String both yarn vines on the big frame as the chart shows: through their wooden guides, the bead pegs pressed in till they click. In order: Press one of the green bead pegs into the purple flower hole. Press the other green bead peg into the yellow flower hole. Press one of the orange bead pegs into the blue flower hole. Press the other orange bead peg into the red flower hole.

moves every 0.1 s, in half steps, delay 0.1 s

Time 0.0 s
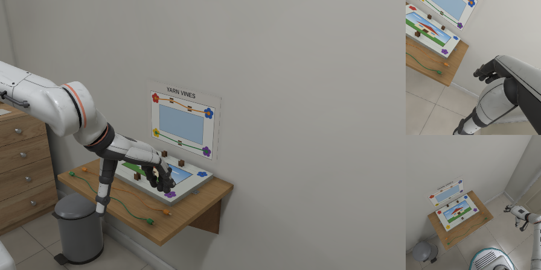C524 R460614406500600501568499574136t521485675i530648677m506649678r482650673l460647646e342527392

hold
B501496501
B504485504
R501500499 B508471509
B512458513
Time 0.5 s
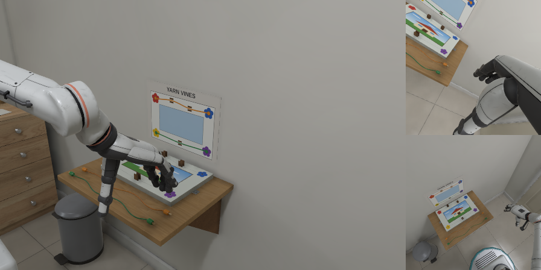C524 R462614405501600500567499574136t521484675i530648677m506649678r482650673l460647646e344527390

B515449515
B516445516
B516445516
B514449515
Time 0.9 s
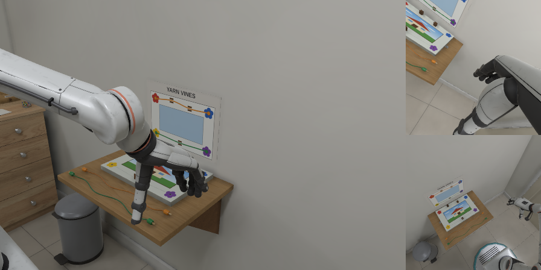C524 R483614401500600501564499577136t521484675i530648677m506649678r482650673l460647646e363527381

B512457513
B509469510
B505483506
hold
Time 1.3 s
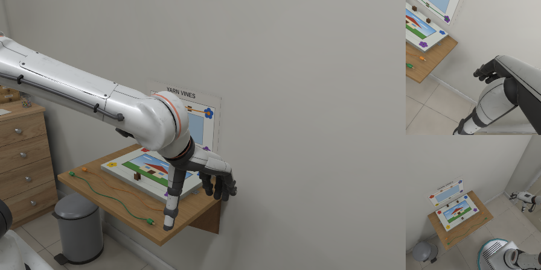C524 R498614398499600501561500579136t521484675i530648677m506649678r482650673l460647646e381527374

hold
hold
hold
hold
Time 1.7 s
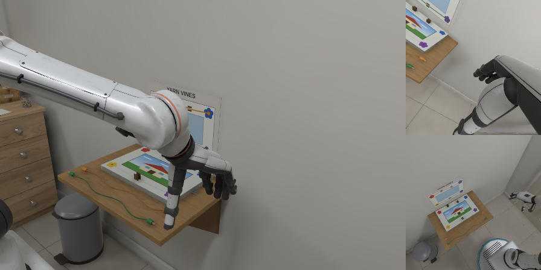C524 R498614398500600501561499579136t521484675i530648677m506649678r482650673l460647646e382527373

hold
hold
Rm500499500
Ri498500500m500483501r500491501l500499501
Ri495500500m500438481r500454496l502475509
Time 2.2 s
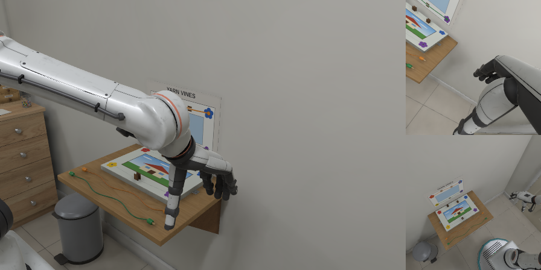C524 R498614398500600501561500579136t521485675i530648677m506648678r482649673l460647646e382527373

Ri493500499m502420447r502415462l507431500
Ri494500499m503441437r503426433l510413463
Rm502477456r502463432l506443435
Rm501495482r501493462l502482444
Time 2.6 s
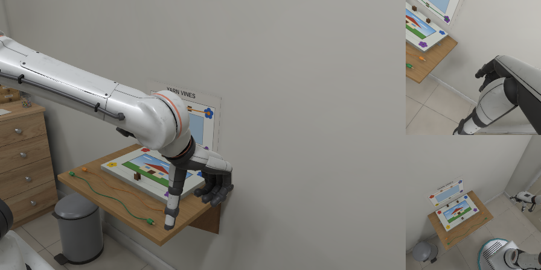C524 R498614398500600501561500579101t521484675i523648676m508566628r484564634l468574642e382527373

Rm501499491r501499487l500500474
Rm501500494r501500497l501500497
Rr501500498l501500497
Rr500500498
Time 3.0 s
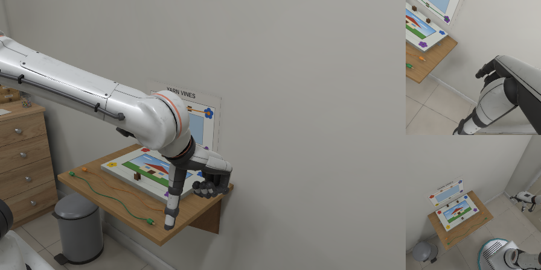C524 R498614398500600501561499579099t521484675i522648676m509562606r486557595l469555588e382527373

R499500501t500502501i500491502
R486500518t500507501i500485502
R473498538t500512501i500483501
R457498563t500514501i500487500
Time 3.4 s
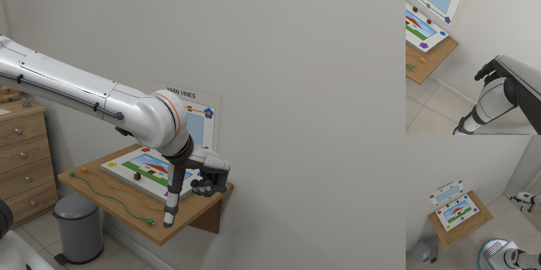C524 R496614401500600501561500579089t521488676i522636678m509562606r486557594l470555585e381527373

R445498582i500488500
R438498592i500486500
R435498592t500503498i500487499
R436498590t500508500i500487491
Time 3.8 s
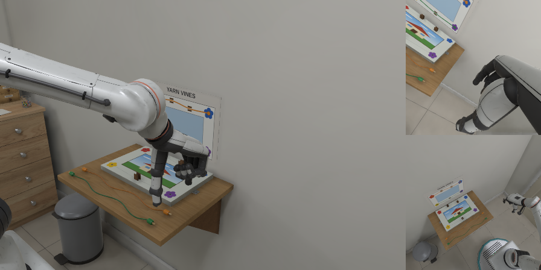C524 R484614419500600500561500579067t522501677i522618678m509562606r486557594l470555585e371528371

R438498592t500511500i501488482
R439498591t500511500i502489481
R435500592t500510500i502490489
R435498589t500509498i501490497
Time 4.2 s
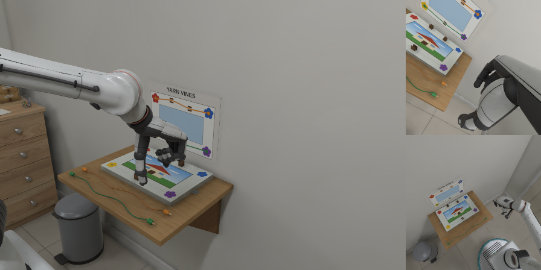C524 R470614439500600500561500579046t522513677i523600658m509562606r486557594l470555585e365529364

R434498587504500502500t500510491i501494499
R432500586506500503500t501512483i501496499
R431500584505498506500t501512481
R428498581507498507500t502511487i500499500
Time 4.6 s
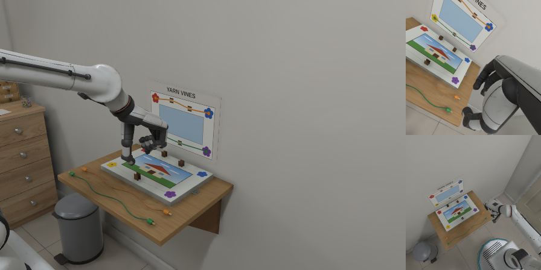C524 R455614458499600501561500579027t523529664i525592656m509562606r486557594l470555585e367530357

R427500580507500507500t501509494
R424500580508500509500t501508498
R424498577509500510500t499499502i500495498m500500498r500500499l500500499
R423500573509500510500t501500500i499500500m499500500r500500501l501500500
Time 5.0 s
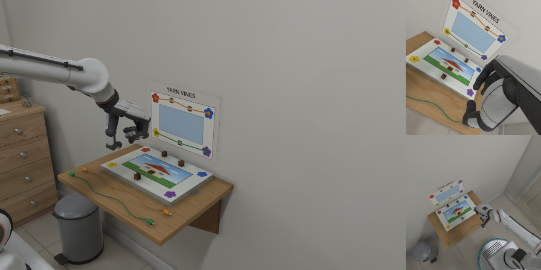C524 R438614476493600505561500580015t524540655i525592656m509562606r486557594l470555585e374529357

R422500571509500510500t500502499i500497500m499500500r500501500
R419500571511500512500t501511496i501493498m500500497r500501497l501501497
R416500568512500513500t500502500i500501501m500500501r499500500l500501500
R416500565512500516500r500499501l500500501
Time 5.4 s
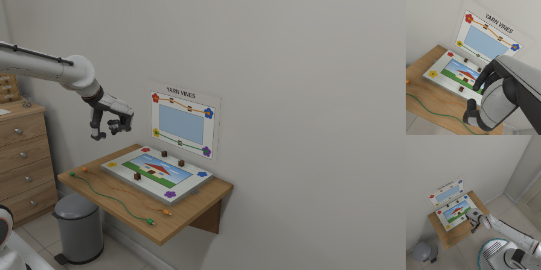C524 R420614492486599510561500579008t524545653i525586655m509561603r486558592l470556583e379528360

R415498564512498516500
R415500561515498516500m500501500r500500501
R414500560515500516500
R414500560513500518500
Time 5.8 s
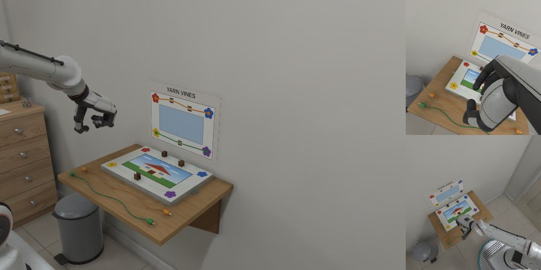C524 R400614506476595519560500580014t524542655i525591657m509562605r486557594l470555585e383527366

R412500561513500518500
R412502561513500518500
R417502557513500518500
R431502546511500515500
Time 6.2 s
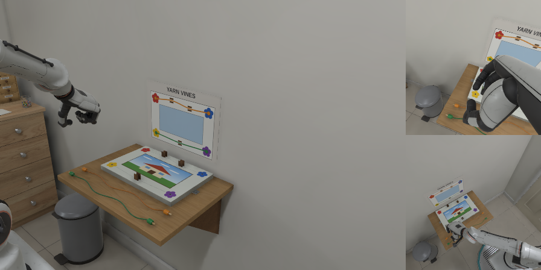C524 R380614520465590526560500580014t524541655i525591657m509562605r486557594l470556585e384527374

R450498534509500510500
R475498517507500507500
hold
hold
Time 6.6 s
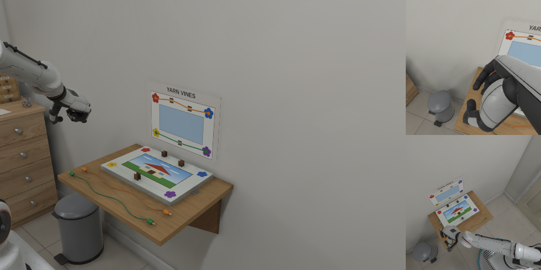C524 R370614527459586530560500580014t524541655i525591657m509562605r486557594l470556585e384527380

hold
hold
hold
R503498497
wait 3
R503502497
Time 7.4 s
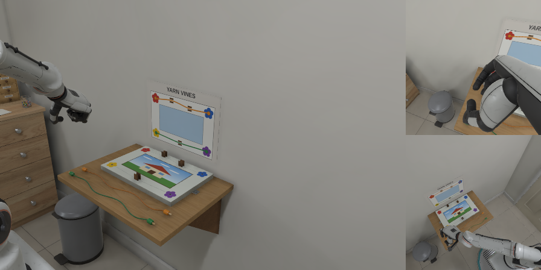C524 R371614527459586531560500580014t524541655i525591657m509562605r486557594l470556585e384527380

R503510497e500514500
R501522499e499526499
R500532497e499536499
R500538497e500540500
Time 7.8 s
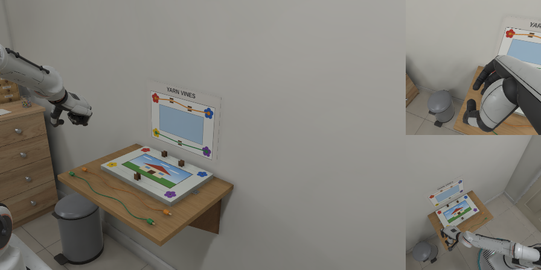C524 R371618527459586531560500580014t524541655i525591657m509562605r486557594l470556585e384530380

R500548497e500542503
R501548499e500540503
R501544499e500540500
R501540499e500540500
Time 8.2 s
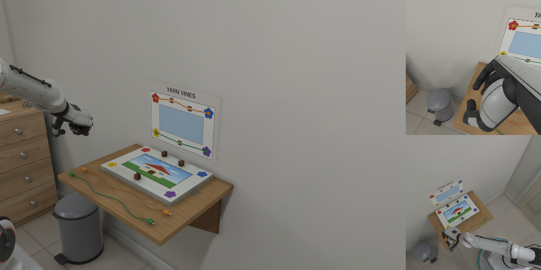C524 R371628527459586531560500580014t524541655i525591657m509562605r486557594l470556585e384539381

R503536497e499540499
R502538496e499540499
R500536497e499540499
R501538499e500540500
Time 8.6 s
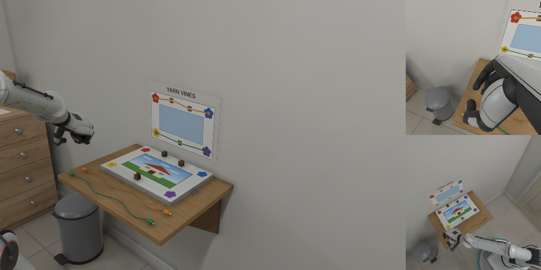C524 R371637526459586531560500580014t524541655i525591657m509562605r486557594l470556585e384547381

R501536499e500540500
R501538499e500540500
R500536497e500540500
R501538499e500540500
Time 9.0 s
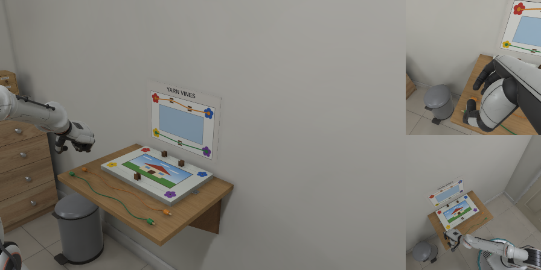C524 R371646527459586531560500580014t524541655i525591657m509562605r486557594l470556585e384556381

R501540499e500540500
R501540499e500540500
R500536497e500540497
R500538497e500542497
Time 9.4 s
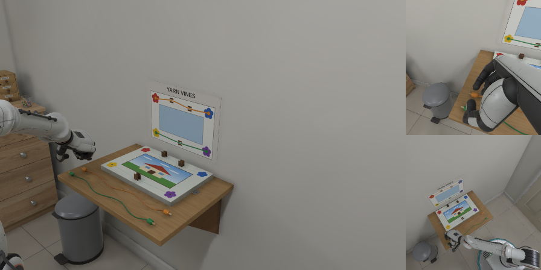C524 R371655527459586531560500580014t524541655i525591657m509562605r486557594l470556585e384565381

R501538499e499542499
R501540499e500542500
R501540499e500540500
R500536497e500540497
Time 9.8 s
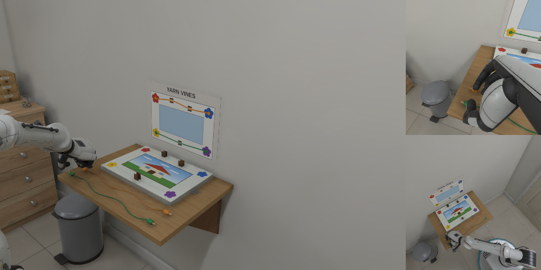C524 R371664527459586531560500580014t524541655i525591657m509562605r486557594l470556585e384574381

R500528497e500540494
R501518499e500532494
R501508499e500516497
hold
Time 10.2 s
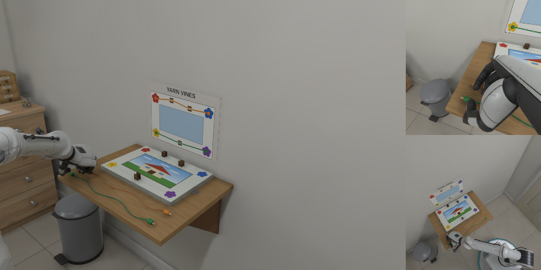C524 R371670527459586531560500580014t524541655i525591657m509562605r486557594l470556585e384583380

hold
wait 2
R500502497
R499506499500502500500
R496508501
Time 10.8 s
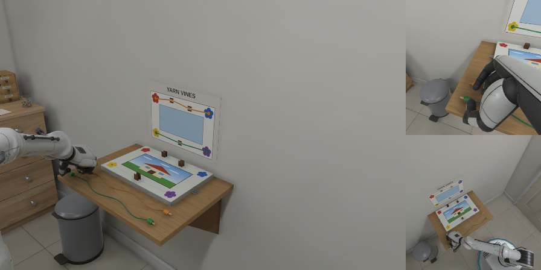C524 R371670526459586531560500580014t524541655i525591657m509562605r486557594l470556585e384583380

R496508501
R494508500503502500500
R496508498
R497508500
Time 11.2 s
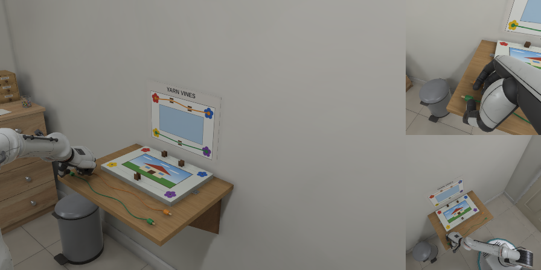C524 R369672527459586532561500579014t524541655i525591657m509562605r486557594l470556585e384583381

R497508500500502500500
R496508501
R497508500500502500500
R497508500
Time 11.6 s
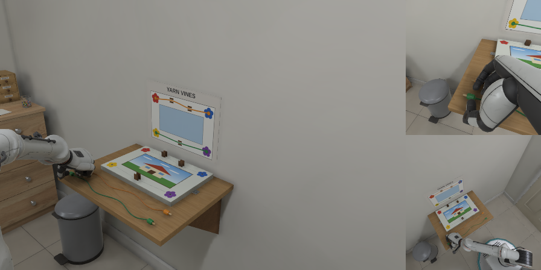C524 R368674527460585533562499578014t524541655i525591657m509562605r486557594l470556585e384583382

R499508499
R501508499
hold
R500498497i499501500
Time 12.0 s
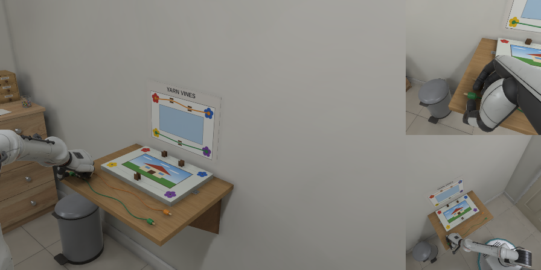C524 R368676528460585533563499578014t524541655i525591657m509562605r486557594l470556585e384583383

Ri499502500
hold
hold
hold
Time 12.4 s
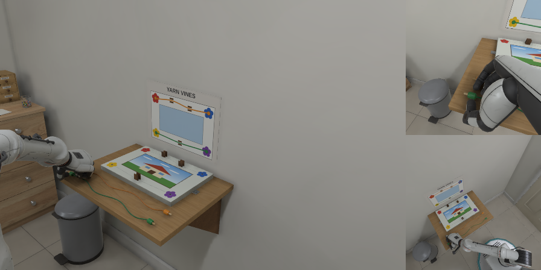C524 R368676528460586533563499578014t524541655i524592657m509562605r486557594l470556585e383583383

hold
R500500497t500506500i500495500
R497502494
R499504493i501495500
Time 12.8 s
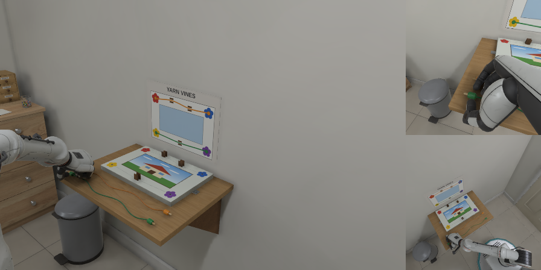C524 R368676528460585533563499578014t524541655i524592657m509562605r486557594l470556585e383583383

Ri501495500
Rt500501500i501495500
Rt500502500i500495500
Rt500503500i500495500
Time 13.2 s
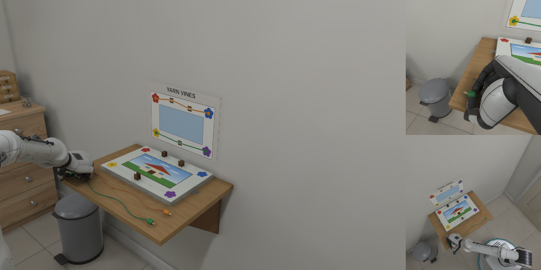C524 R368677527460585533563499578005t524547655i526585657m509562605r486557594l470556585e384583383

Rt500504500i500495500
Rt500500499i500499499
R500502497t501502498i501497498m500500499r500500499l500500499
Rt501505497i501494496m500500495r500500496l501500496
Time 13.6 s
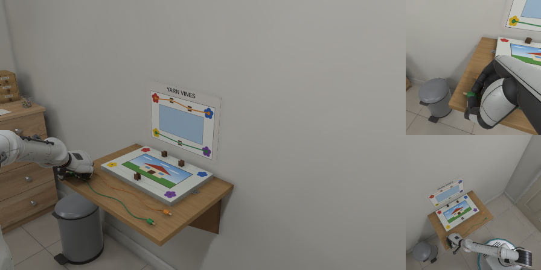C524 R368676527460585533563499578001t524549655i525582658m509562605r486557594l470556585e384583383

Rt501507497i501492496
R501500499m500500495r500500496l501501496
Rt501508497m500500496r500500496l501501496
Rt501509497i502492497m500500496r500501496
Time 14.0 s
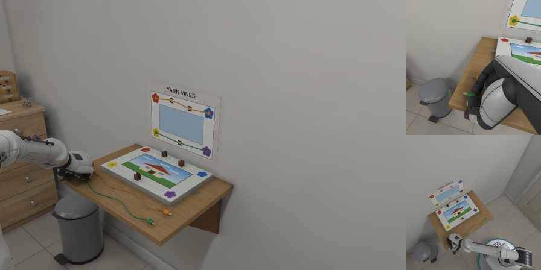C524 R368677527460585533563499578001t525549654i526581656m509562600r486557590l470556581e383583383

Rm500500496r500501496l500501497
R500498497m500500496r500501496l500501497
R500494500i501492496m500500496r500501496l500501497
R500492500m500500496r500501496l500501497
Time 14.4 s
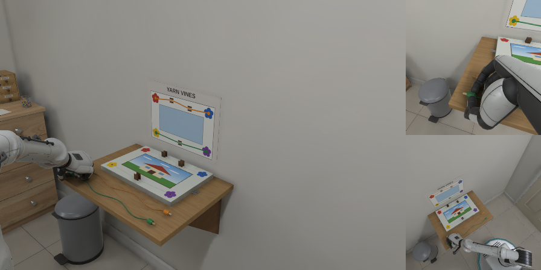C524 R368677527460585533563499578000t525550654i527581657m509562595r486557585l470557577e383583382

R501480499
R501464499501500499500m500501497r499502498l500501498
R504436499502498493500t501506497i501494497m500502498
R507406502501496486500t500503498i500496498r499502499
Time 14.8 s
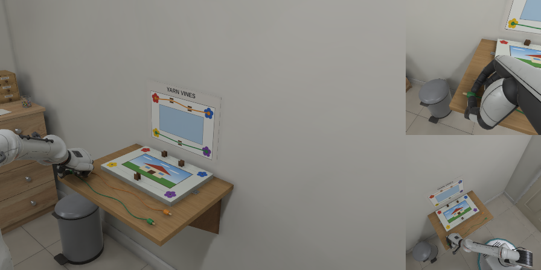C524 R368674527460585533563499578000t525550655i526581657m509562591r486558581l469559574e384583381

R508378503501496480500t500504498r500502499
R510364505500494476500t501505498i501495498
R511356503500494473500t501507497i501494497
R513354505500494470500t501508497i501493496
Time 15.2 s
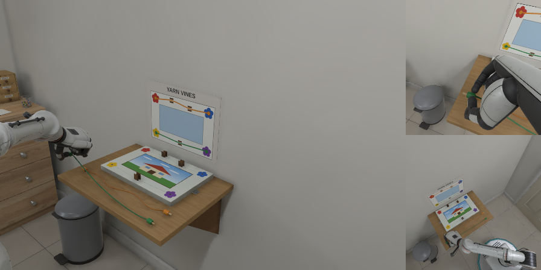C524 R370649528471590533559490580002t524549655i526581657m509564589r486561580l469559572e384583376

R513358505501494472500i501492496
R508364503500494473500t501509496
R507370502503496473500
R506378500504498475500
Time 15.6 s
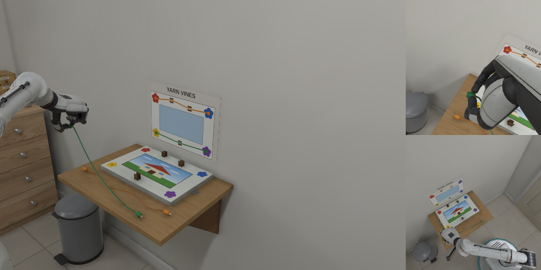C524 R373618528489594532552478582002t524549655i526581657m509564589r486561580l469559572e384583377

R506390497504498475500
R504400496504500478500
R503408497505502479500
R503418497505502482500
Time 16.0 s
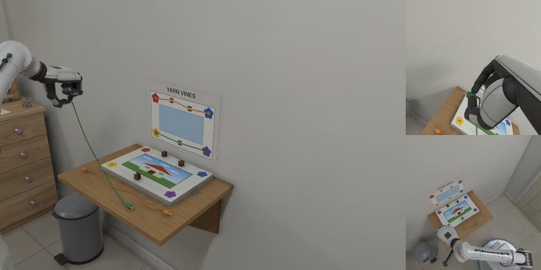C524 R375594528506594535546466582002t524549655i526581657m509564589r486561580l469559572e382583383

R503428497504500483500
R502436496505500485500
R500444497505500487500
R503452497505500490500
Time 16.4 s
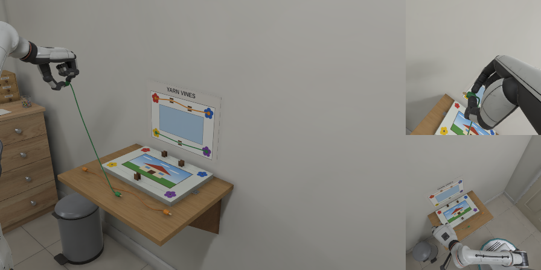C524 R376579528518591537542459581002t524549655i526581657m509564589r486561580l469559572e380584389

R501460499503500492500t501506497i501494497
R500464497502500493500t501505498i501495498
R501470499502502496500t501504498i501496498
R503474497502502496500
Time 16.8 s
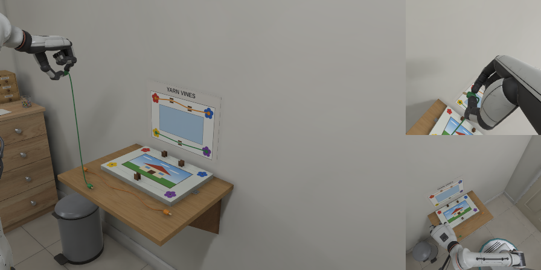C524 R376568528525589539539454580002t524549655i526581657m509564589r486561580l469559572e378585393

R503480497m500500501
R500484497
R501490499r500500501
R501496499499500499500
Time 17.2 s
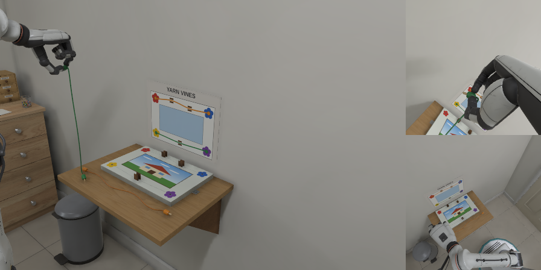C524 R376564528527588540539453579002t525549655i526581657m509564589r486561580l469559572e377586397

hold
R500498497
hold
R504498496
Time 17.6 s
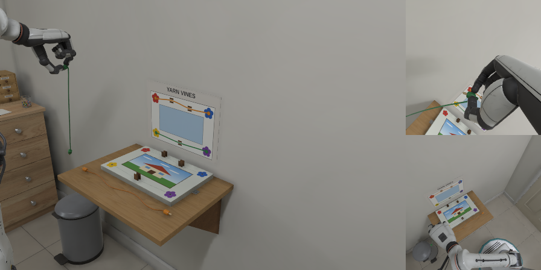C524 R376563528527588539539453579002t525549655i526581657m509564590r486561580l469559573e376587398

R515498487
R531498475499502499500
R550498460496504496500
R563500451495504494500
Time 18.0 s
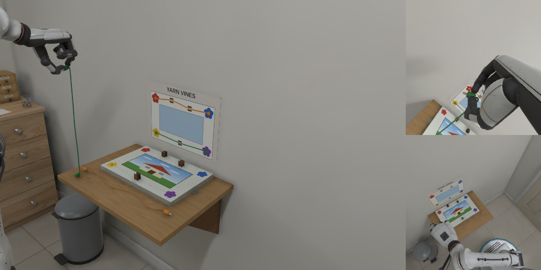C524 R380563525528588538539453579002t525549655i526581657m509564590r486561580l469559573e378586394

R568498444493504495500
R568498444492504494500t501505498i501495497r499500499
R568500447492504494500t501506498i501494497
R566500448490504495500t501507497
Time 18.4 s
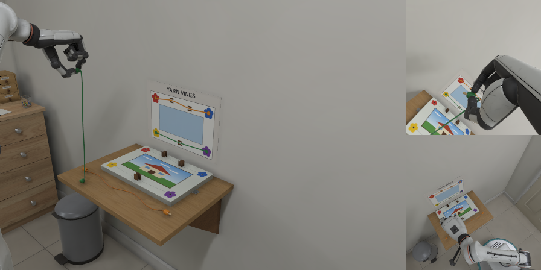C524 R394563514533588534539455580002t525549655i526581657m509564590r486561580l469559573e382583383

R565498446490504495500t501508496i501493496m500500499
R563498448492504494500t501509496i501492496
R566502448490506495500
R565508449487506495500
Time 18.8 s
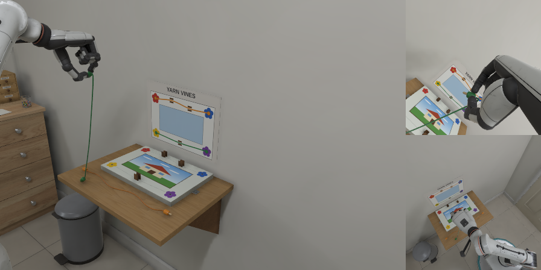C524 R407564504536589528539458582002t525549655i526580657m509564589r485561580l469559572e384583374

R560524453485506495500
R556536455482506492500
R553554460478506490500
R551570461474506489500
